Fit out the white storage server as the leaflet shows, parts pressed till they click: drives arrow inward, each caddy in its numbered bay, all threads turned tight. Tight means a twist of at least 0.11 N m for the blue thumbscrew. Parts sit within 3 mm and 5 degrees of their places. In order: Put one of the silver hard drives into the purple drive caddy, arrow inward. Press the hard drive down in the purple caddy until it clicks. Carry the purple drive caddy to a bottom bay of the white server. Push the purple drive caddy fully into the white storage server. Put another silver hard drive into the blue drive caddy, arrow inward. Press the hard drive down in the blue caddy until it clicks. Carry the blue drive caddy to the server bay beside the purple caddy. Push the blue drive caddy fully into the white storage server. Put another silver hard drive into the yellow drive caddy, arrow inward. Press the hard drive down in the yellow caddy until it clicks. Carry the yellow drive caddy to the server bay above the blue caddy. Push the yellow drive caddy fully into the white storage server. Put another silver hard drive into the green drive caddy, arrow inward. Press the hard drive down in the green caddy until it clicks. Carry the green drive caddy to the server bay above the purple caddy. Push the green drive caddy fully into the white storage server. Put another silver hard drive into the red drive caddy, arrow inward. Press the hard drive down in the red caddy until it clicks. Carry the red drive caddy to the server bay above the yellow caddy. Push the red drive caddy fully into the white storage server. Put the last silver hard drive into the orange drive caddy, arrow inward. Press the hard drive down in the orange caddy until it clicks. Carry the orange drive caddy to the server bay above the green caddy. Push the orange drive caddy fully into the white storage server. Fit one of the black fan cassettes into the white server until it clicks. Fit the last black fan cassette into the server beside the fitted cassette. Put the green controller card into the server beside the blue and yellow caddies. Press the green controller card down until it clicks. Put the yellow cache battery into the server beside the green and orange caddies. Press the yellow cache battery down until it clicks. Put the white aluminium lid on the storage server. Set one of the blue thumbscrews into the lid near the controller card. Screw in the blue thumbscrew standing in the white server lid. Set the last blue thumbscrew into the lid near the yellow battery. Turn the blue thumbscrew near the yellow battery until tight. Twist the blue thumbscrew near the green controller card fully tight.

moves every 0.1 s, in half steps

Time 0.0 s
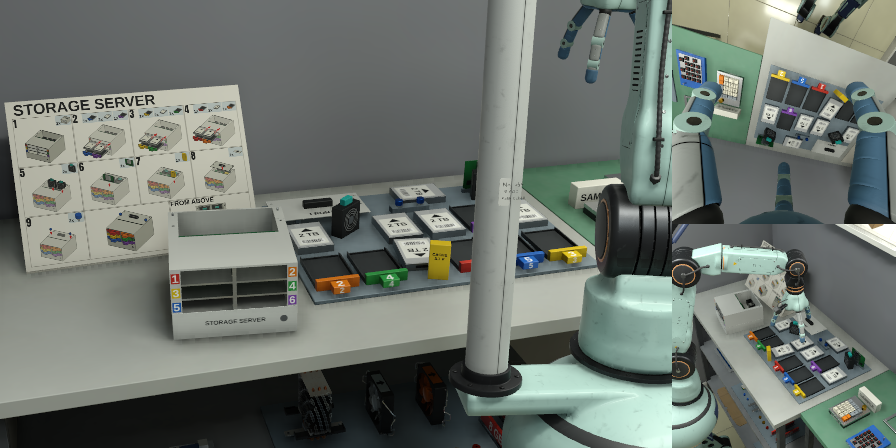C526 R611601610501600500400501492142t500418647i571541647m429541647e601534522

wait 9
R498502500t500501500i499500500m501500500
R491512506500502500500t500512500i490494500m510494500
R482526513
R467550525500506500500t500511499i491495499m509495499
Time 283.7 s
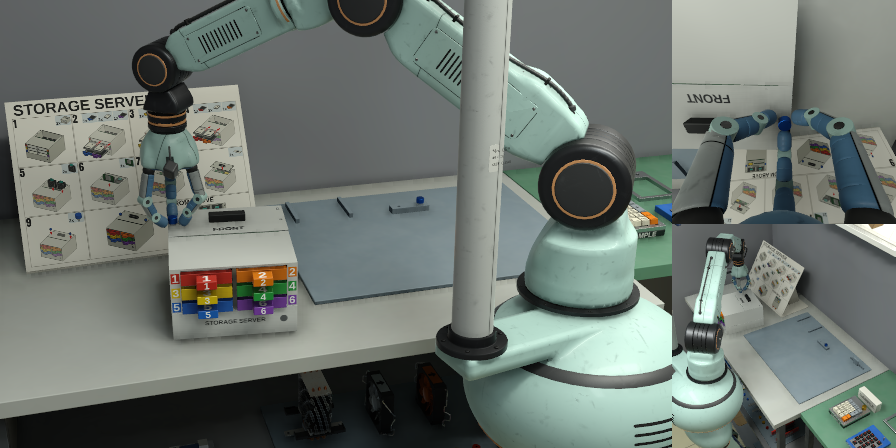C526 R437661581500600500402500520021t500482646i516509646m484510647e513564555

R500500500498382500500
R500500500500382502500
R500500500500382502500
R500500500500384500500
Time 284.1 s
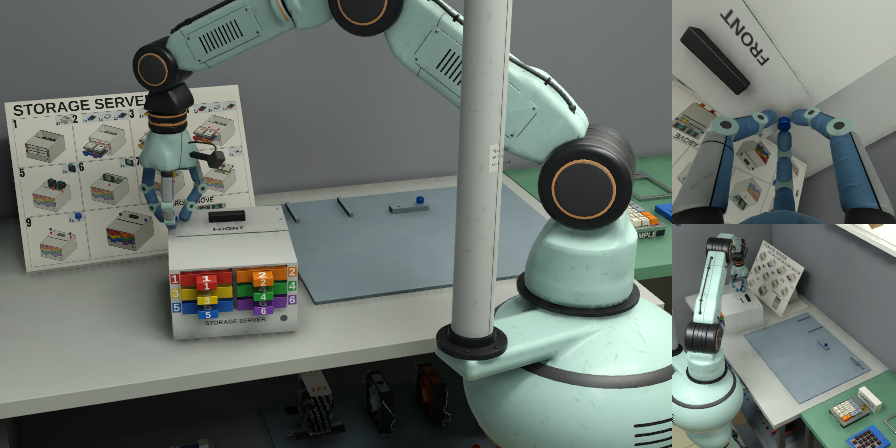C526 R437661580500600500423500437021t500482646i516509646m484510647e513564555

R500500500500382500500
R500500500500380502500
R500500500500384502500
R500500500500380502500
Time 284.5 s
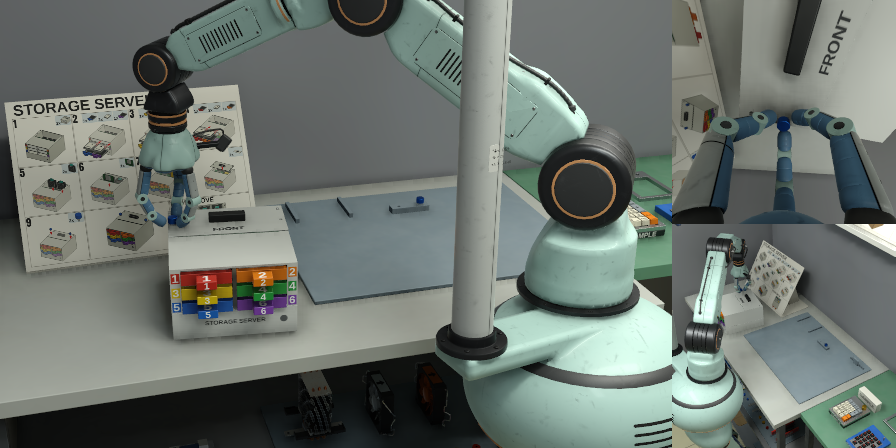C526 R437661580500600500490500401021t500482646i516509646m484510647e513564555

R500500500500382500500
R500500500500382500500
R500500500500390502500
R500500500500430502500
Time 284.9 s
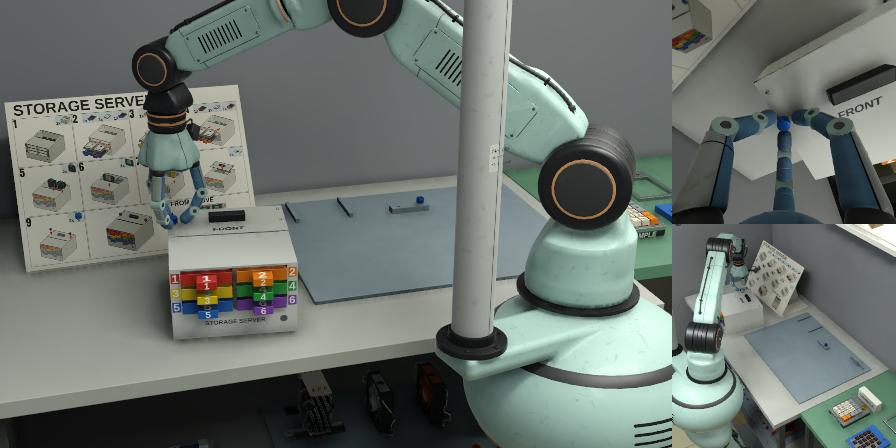C526 R437661580500600500576500435021t500482646i516509646m484510647e513564555

hold
hold
R500500500500500500500
hold
Rt500504500i496498500m504497500
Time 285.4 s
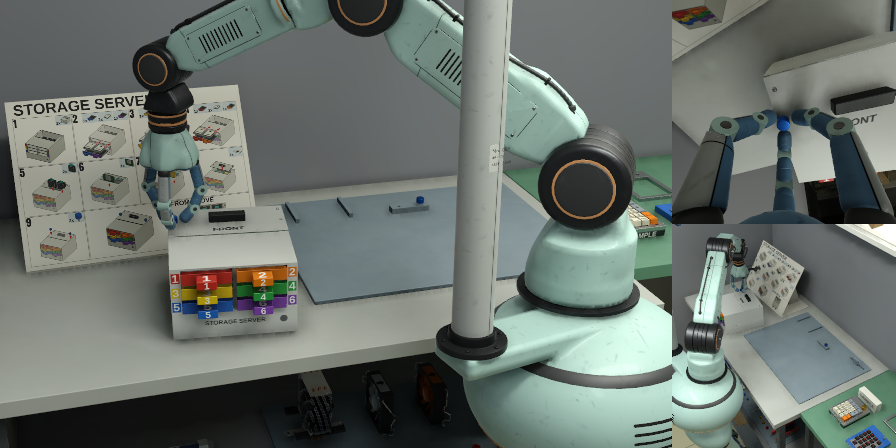C526 R437661580500600500583500444021t500482646i516509646m484510647e513564555

R500500500500494500500
R500500500500492500500t500504500i496497500m505497500
R500500500500504500500i496497500m505497500
R500500500500526500500t500499500i496497500m501499499
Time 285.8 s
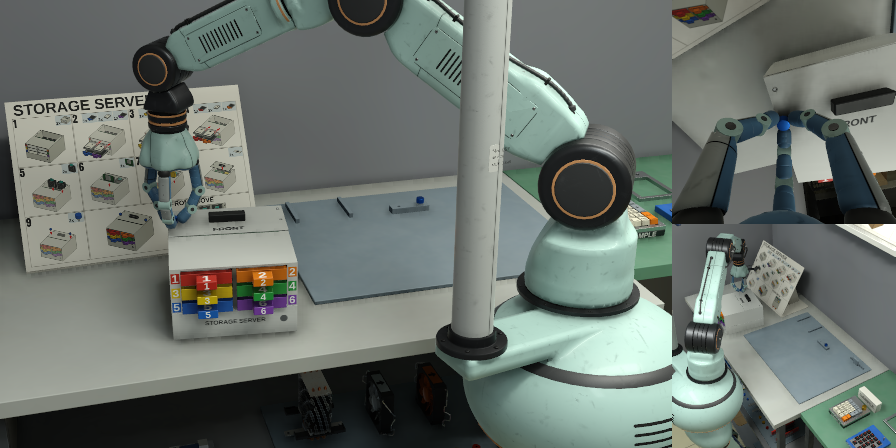C526 R437661580500600500582500443013t500485647i512507647m488507648e513564555

R500500500500562500500t500503499i496498498m505497497
R500502500500596498500t500509496i490495494m511493493
R498502500500610498500t500514494i484493490m516489490
R498500500500614500500t500514493i483492489m517488488
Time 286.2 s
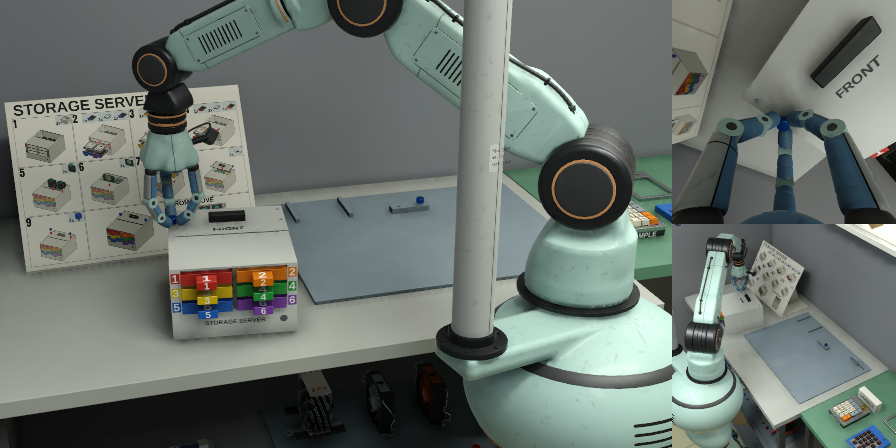C526 R437661580500600500525500403010t500486646i511505646m489508646e513564555

R500500500500612500500
R500500500500612498500m516487488
R500498502500614498500i483493490m516487489
R500498502500614500500
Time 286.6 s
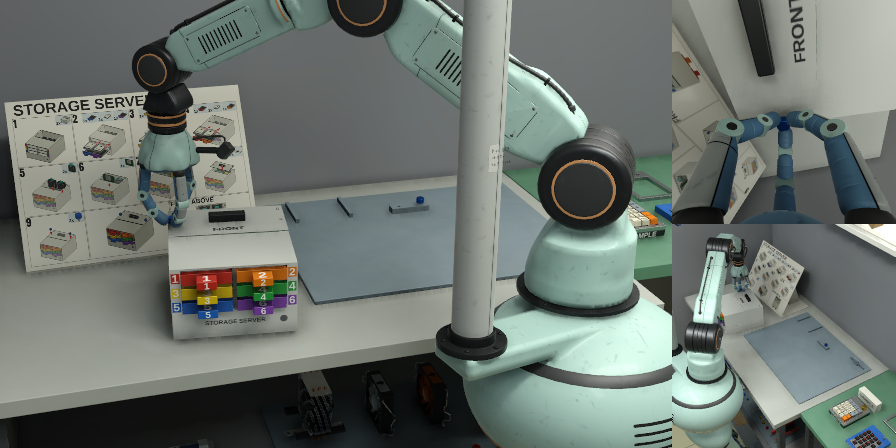C526 R437661580500600500443500418010t500487646i511505646m490508646e513564555

R500500502500614500500
R500500502500612498500
R500498502500612498500m515486489
R500498502500616498500
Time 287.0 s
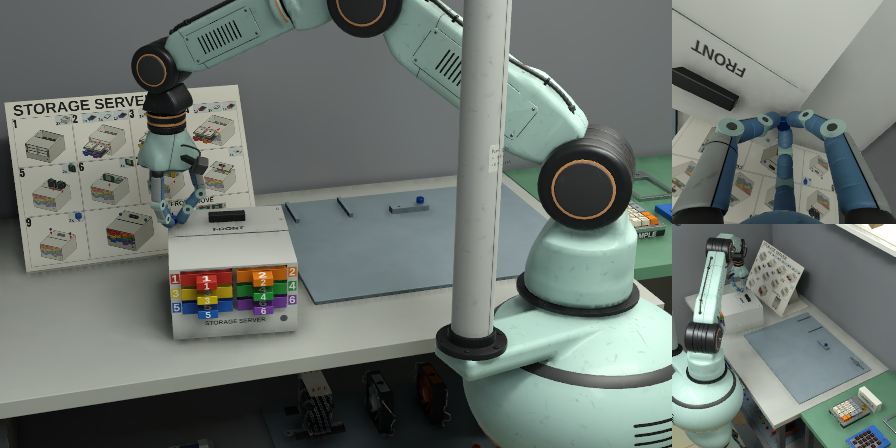C526 R436661580500600500401500489010t500487646i511506646m489508646e513564555

R502500501500614500500
R502500501500612500500
R502498501500616500500
R502498501500614498500
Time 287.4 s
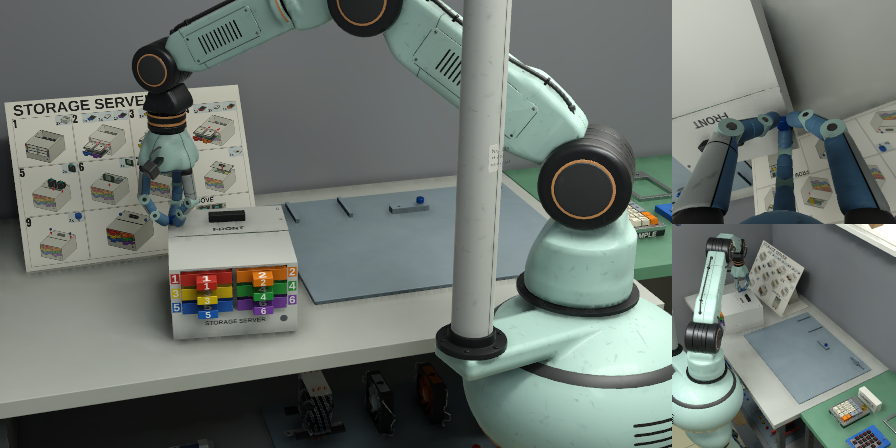C526 R436661580500600500427500568010t500487646i511506646m489508646e513564555

R502498501500614498500i482494489m515485489
R502498500500612500500
R502498500500612500500
R502498500500612500500
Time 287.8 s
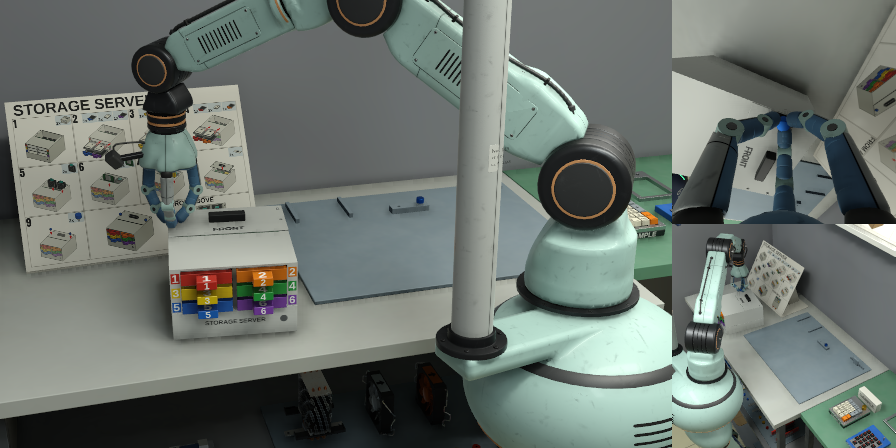C526 R436661581500600500503500600010t500486646i511506646m489507646e513564555

R502500500500612500500
R502498500500616498500
R502498500500614498500
R502498500500606500500
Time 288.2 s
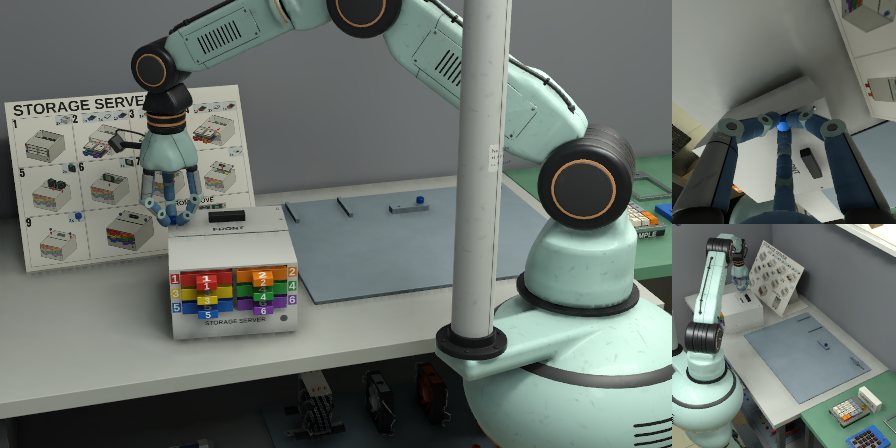C526 R436661581500600500577500563010t500486646i511506646m489507646e513565555

R501498498500566500500
R500498498500524500500
hold
hold
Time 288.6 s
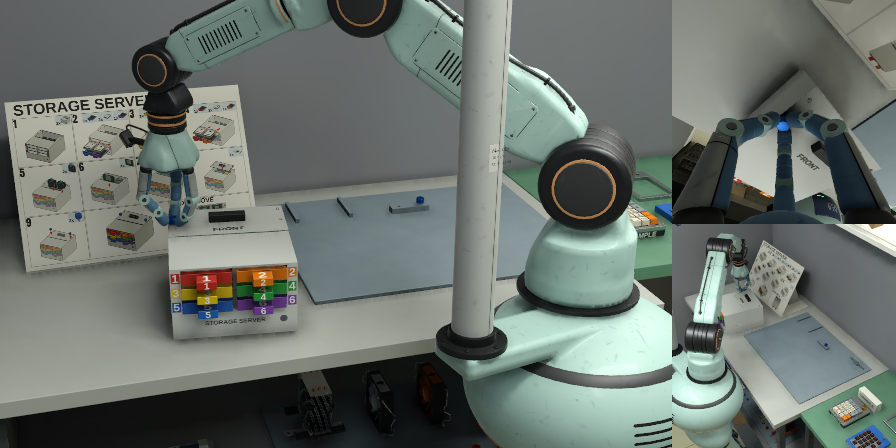C526 R437661581500600500588500547010t500486646i511506646m489507646e513564555

R500498500500504500500t500510495i487496493m512490492
R500498500500502500500t500503499i495499498m504496498
R500498498500462500500t500499500i501501500m499500500
R501500498500414500500t500497500i503501500m497501500
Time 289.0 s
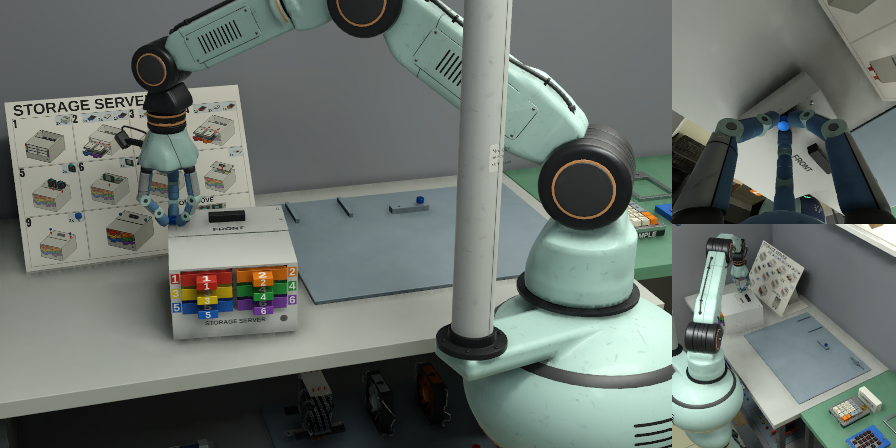C526 R436661581500600500577500564013t500485647i512507647m488508647e513565555

R502500500500392502500t500496500i503501500m497501500
R500500500500388502500
R500500500500388500500t500499500m498501500
R500500500500388500500i502501500m498501500
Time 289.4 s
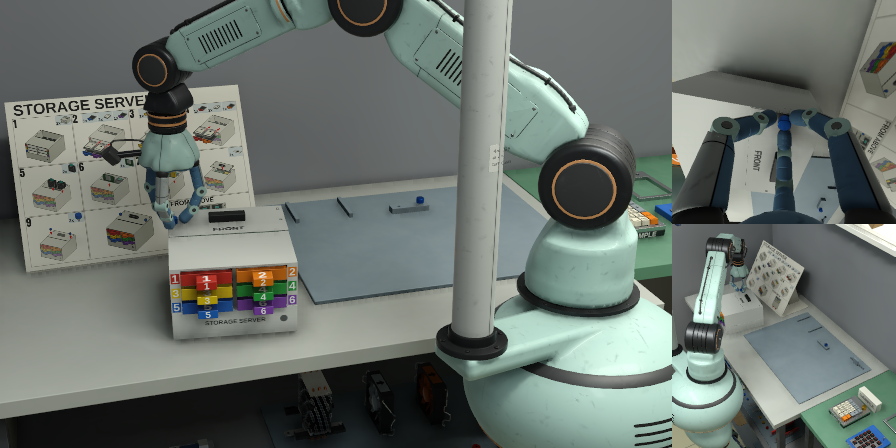C526 R437661580500600500503500600019t500482646i515508647m485509647e513564555

R500500500500390500500t500499500
R500500500500394500500i501501500
R500500500500434500500i501501500
hold
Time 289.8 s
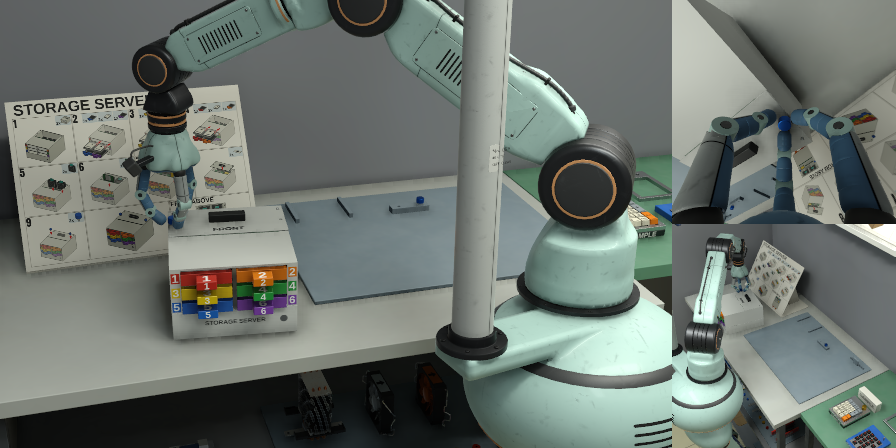C526 R437661580500600500445500584021t500481646i516509646m484510647e513564555

hold
hold
R500500500500494500500t500505500i496498500m505497500
R500500500500492500500
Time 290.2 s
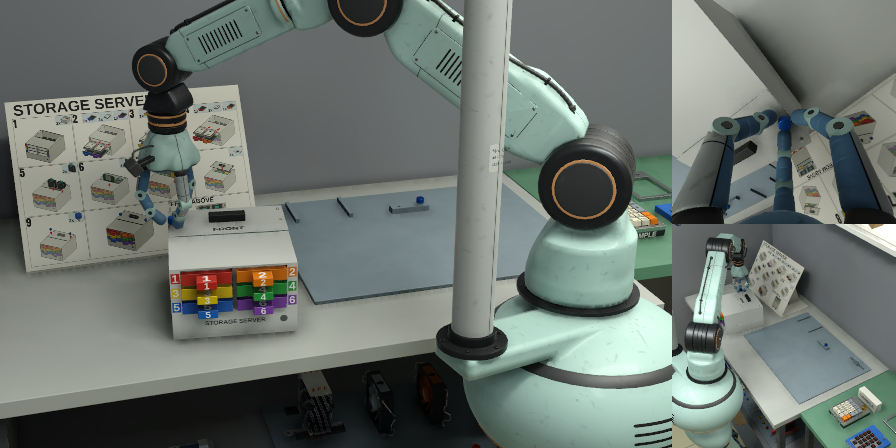C526 R437661580500600500443500582018t500483647i515508647m486509647e513564555

R500500500500504500500t500505500i496498500m505497500
R500500500500524500500t500505500i495498500m505496499
R500500500500562500500t500501499i498499499m502498498
R498500500500596500500t500506497i492496496m508494495
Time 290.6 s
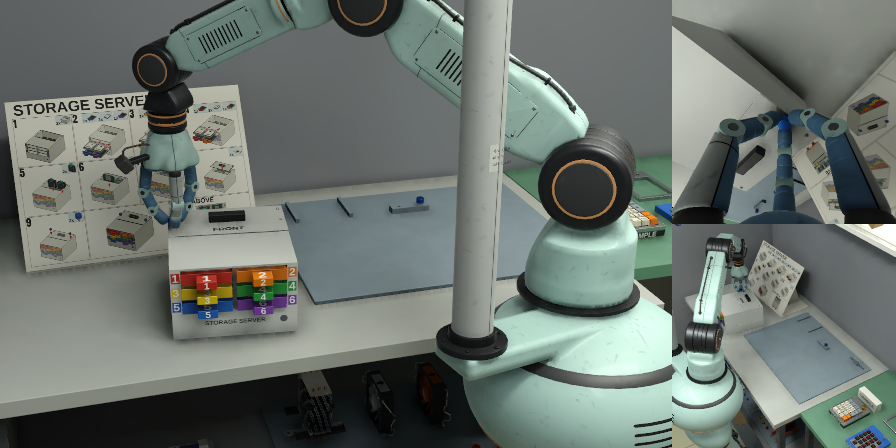C526 R437661580500600500472500596013t500486647i514507647m488508647e513564555

R498500500500608500500t500511494i485493491m514490491
R500500500500606500500t500514493i482491489m518488489
R500500500500568500500i482493490m516487489
Rt500513493i482495490
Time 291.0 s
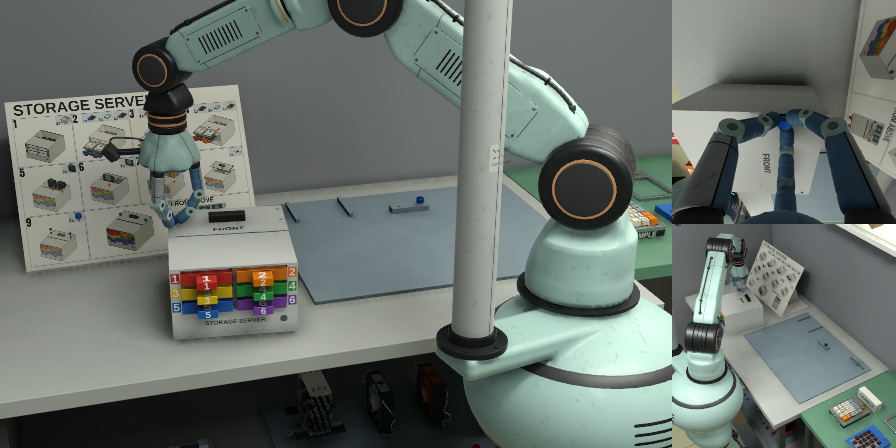C526 R437661580500600500532500595010t500487646i513504646m492509646e513564555

Rt500509495i486499493m508488493
Rt500510494i484498492m509486492
R500498500500506500500t500512493i481497490m512485490
R500498500500530500500t500513493m513484489
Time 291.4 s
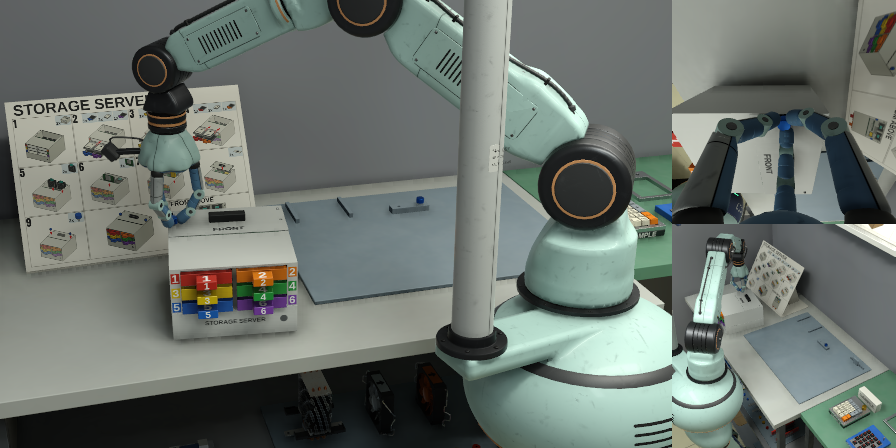C526 R437661580500600500534500594010t500487646i513504646m491509646e513564555

R500498500500550500500i481497490
R500498500500538500500m512483489
hold
hold
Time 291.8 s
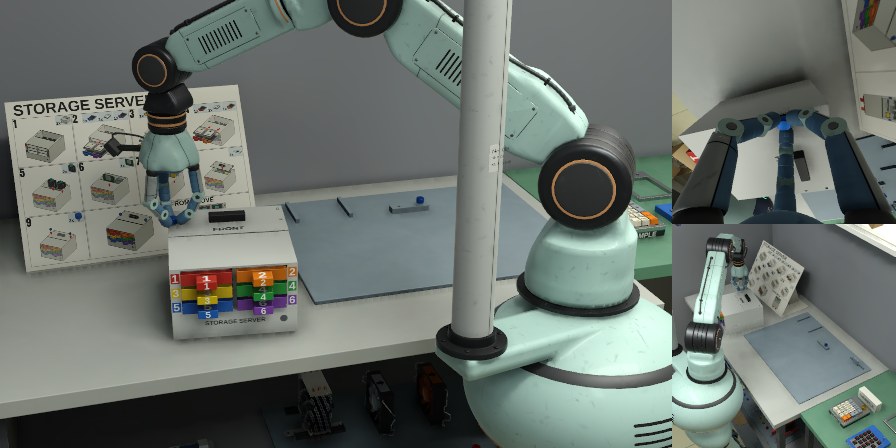C526 R437661580500600500556500583010t500487646i513504646m491509646e513564555

Ri480498490m512482489
hold
hold
R500496500
Ri480499490m511481489
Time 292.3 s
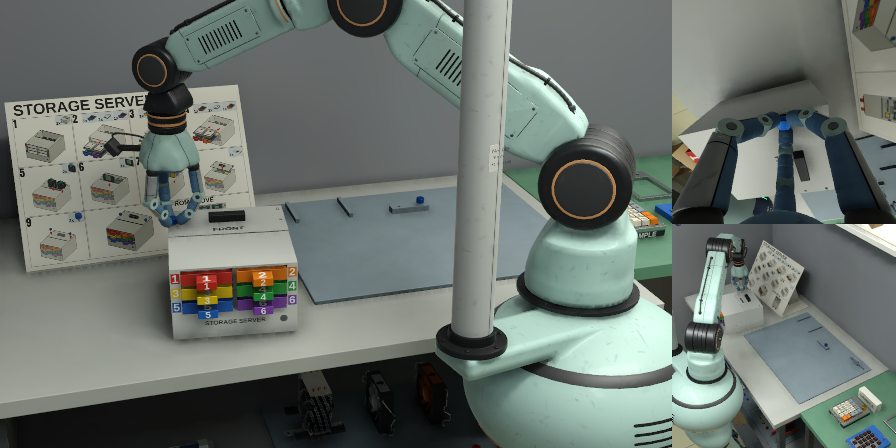C526 R437661580500600500555500583010t500487646i513504646m491508646e513564555

hold
hold
R500498500500530500500
R500498500500554500500
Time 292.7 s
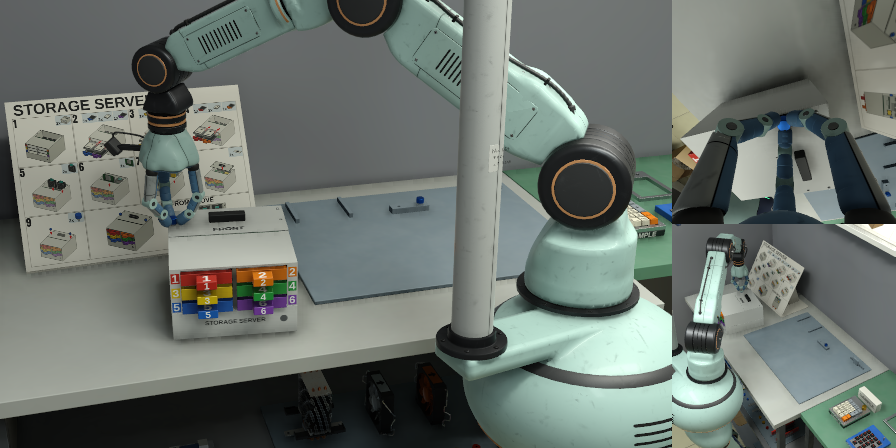C526 R437661581500600500558500581010t500487646i512505646m490507646e513564555

R500496500500540500500
Rt501513493i480500490m511481489
hold
hold
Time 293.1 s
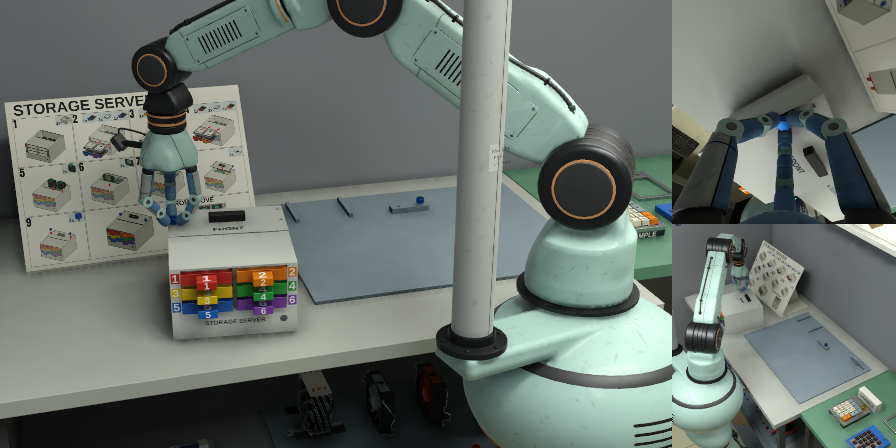C526 R437661581500600500575500566010t500487646i512505646m490507646e513564555

hold
R500498500500530500500
R500498500500554500500t501514493i485494492
R498498500500540500500i494488495m514490491
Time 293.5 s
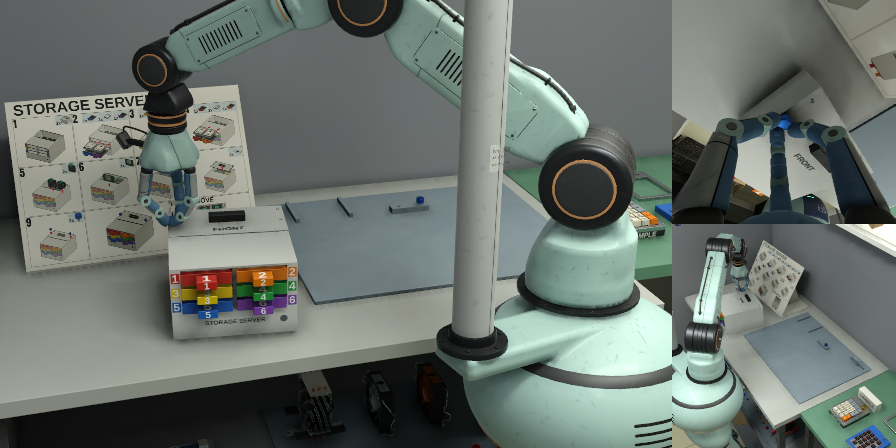C526 R437661580500600500587500550009t500487646i498513641m490494643e513564555

Rt500515492i502486499m516503493
Rt500513494i501487498
hold
Rt500509495i498494498m511500495
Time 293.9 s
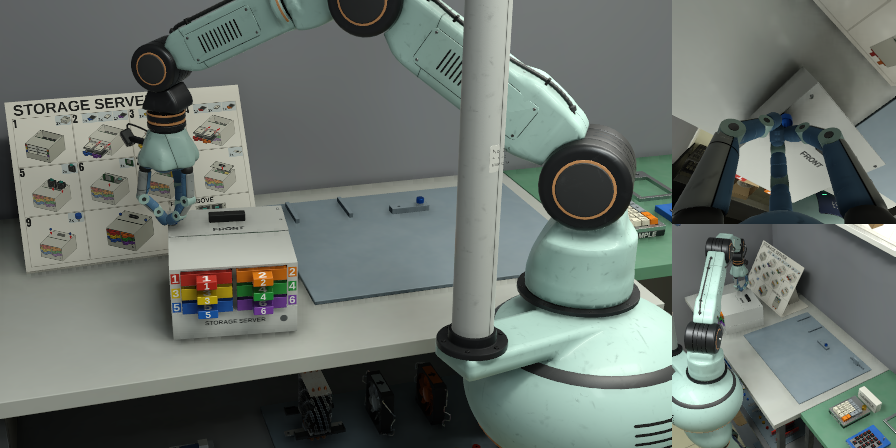C526 R437660580500600500590500544006t500488646i495510639m492495642e513564555

R499502506500492500500t500503498i500497499m504500498
R499502506500482500500t500499500i501500500m499500500
R501500506500480500500t500497500i504501501m498502500
R501498504500482500500t500495500i506503501m496503500
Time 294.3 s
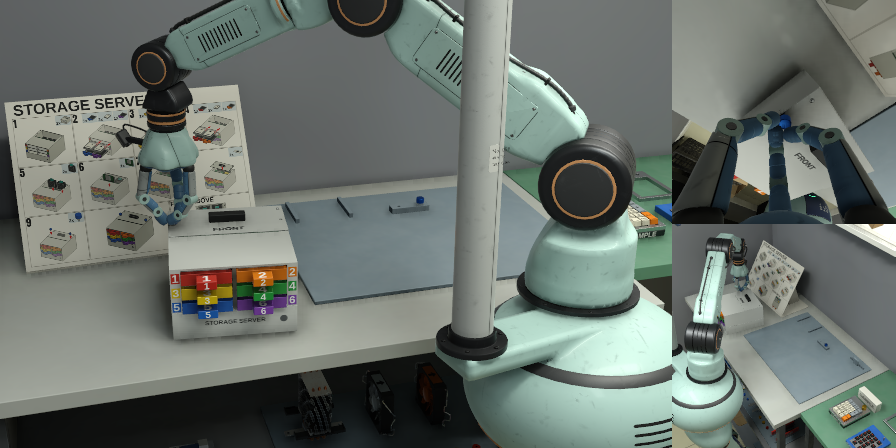C526 R436660580500600500584500554010t500485646i496511639m489495643e513564555

R500494502500486500500t500494500i517503505m491509502
R500488502500492500500t500494500i521504506m491514503
R502478500i522504507m494513503
R502474500i511498504m499508502
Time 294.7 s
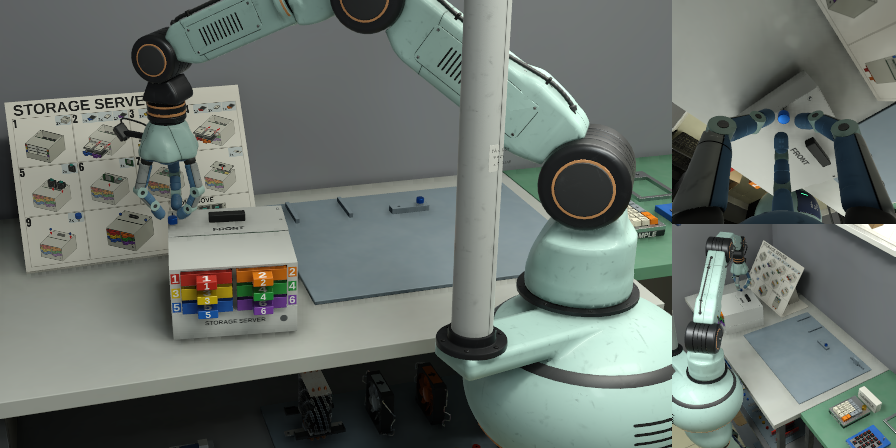C526 R437657581500600500581500559025t500479646i515514645m481507645e514563555

R500482500i504496502
Ri499496500m501501501
hold
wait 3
R500502500
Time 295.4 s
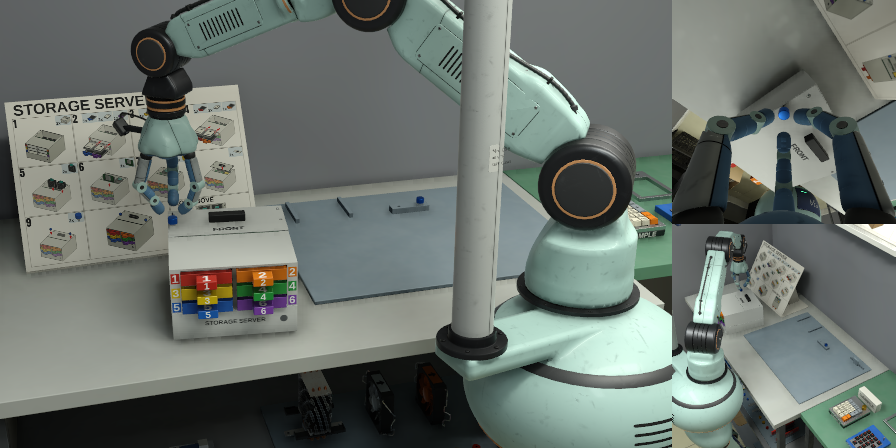C526 R437655581500600500581500559026t500479646i518511646m482510647e515562554

hold
hold
hold
R518498500
R543494498
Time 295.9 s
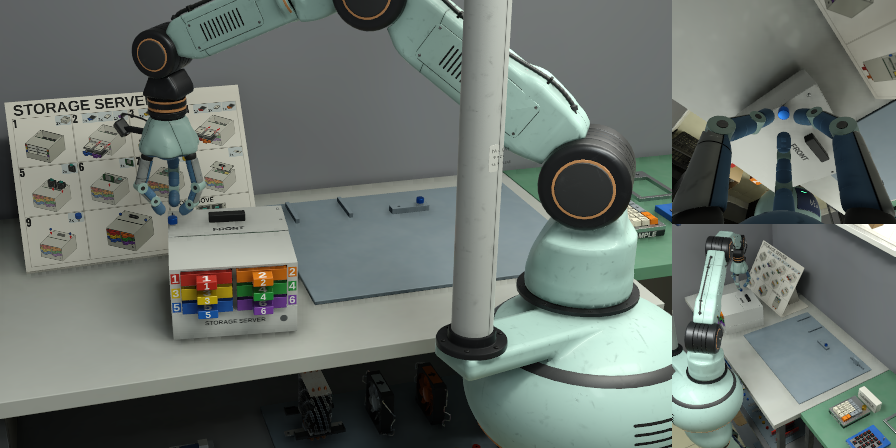C526 R438655580500600500581500559026t500479646i518511646m482510647e516561554

R571490497500504500500
R594492498
R580496497500504500500
R553498497
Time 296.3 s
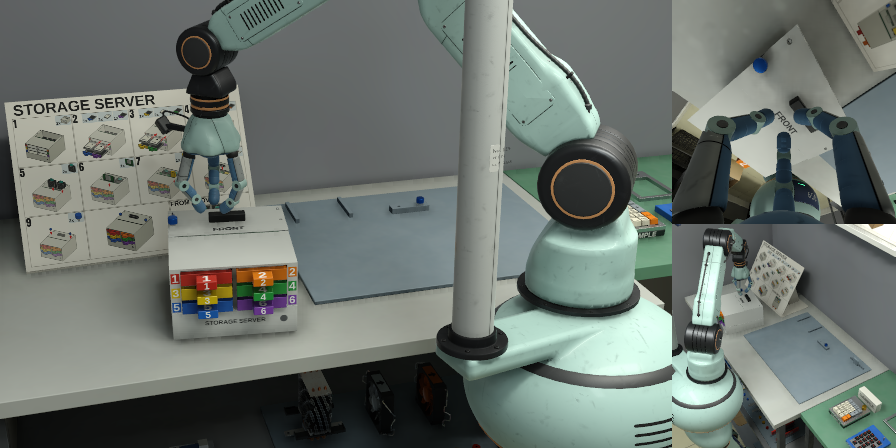C526 R455654580499600500582501557026t500479646i518511646m482510647e527549553

R527500500
hold
hold
hold
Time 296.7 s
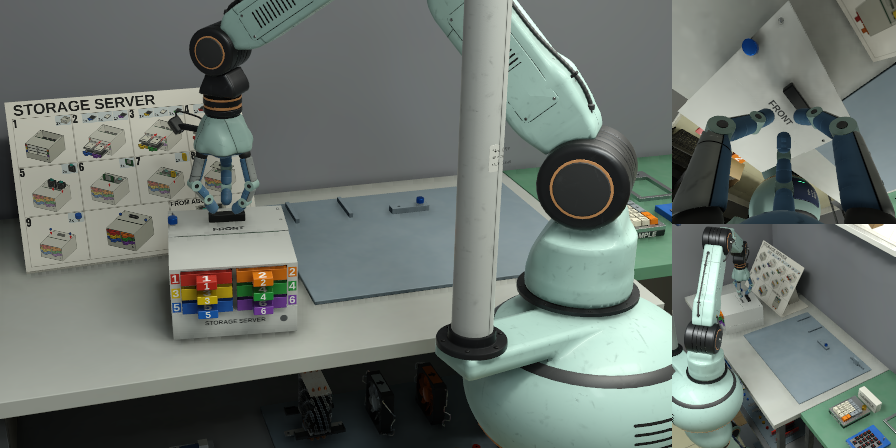C526 R458654580500600500583500556026t500479646i518511646m482510647e529547553

B497502505
B490507518
R499500496 B481514536
B473519550
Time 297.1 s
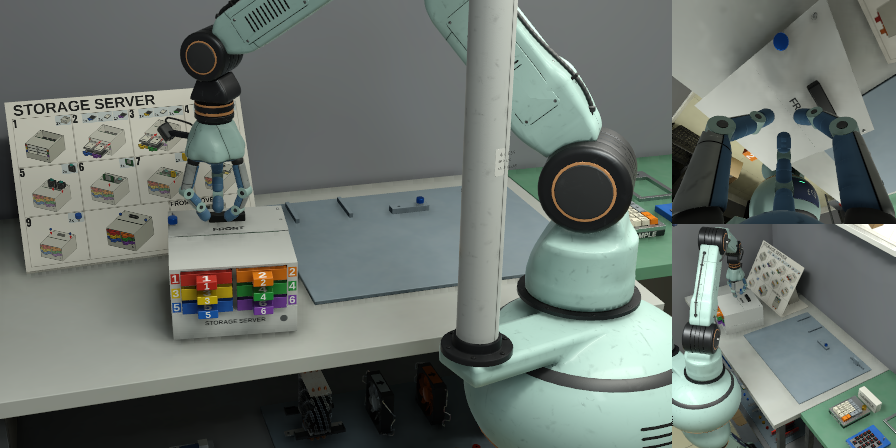C526 R455654569500600499580500561026t500479646i518511646m482510647e527547545

B468522559
B467523560
B470521555
B478515541
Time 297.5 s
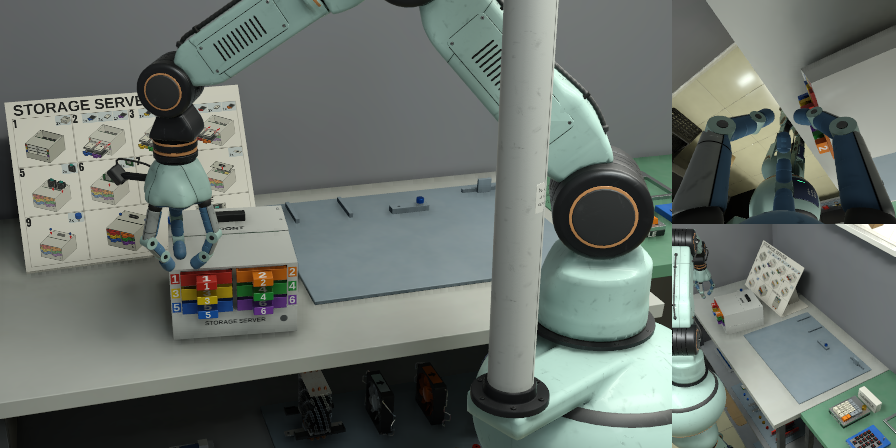C526 R448654531500600500569500572026t500479646i518511646m482510647e523547518

B488508523
hold
hold
hold
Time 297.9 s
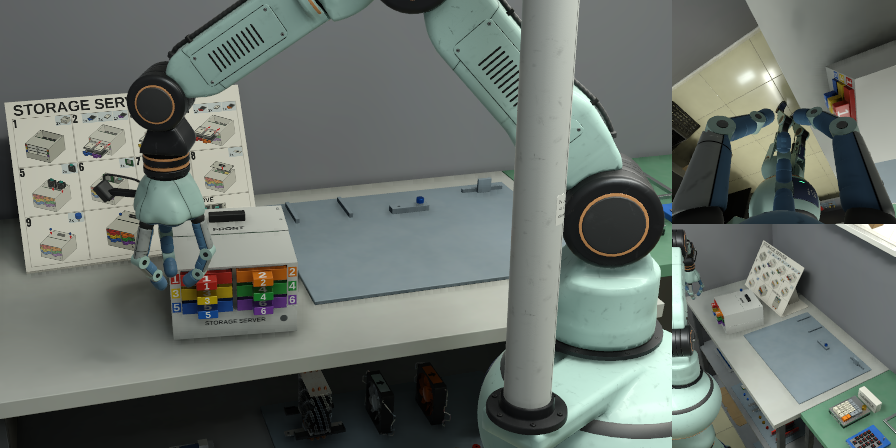C526 R447653518500600500565500576026t500479646i518511646m482510647e523547512

hold
hold
hold
hold
